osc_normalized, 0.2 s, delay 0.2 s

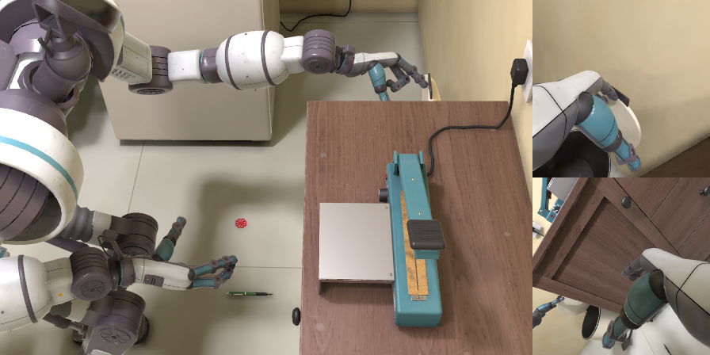R 362 -6 600, 52 83 -22, 79 -56 -24, 119, tips 21 -14 152, 30 130 154, 6 130 155. L 820 441 609, 60 -50 -63, -64 -77 0, 85, tips 21 14 152, 22 -129 152, 8 -54 93. Camera 615 -901 1879, -8 64 -76, 100 6 -5

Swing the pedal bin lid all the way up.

[0.000, 0.000, 0.000, 0.000, 0.000, 0.000, -1.00, 0.000, 0.000, 0.000, 0.000, 0.000, 0.000, 0.000, 0.000, 0.000, 0.067, -0.006, 0.005, 0.004, 0.006, 0.007, -0.42, 0.000, 0.000, 0.000, 0.001, -0.023, -0.006, 0.000, 0.000, 0.000]
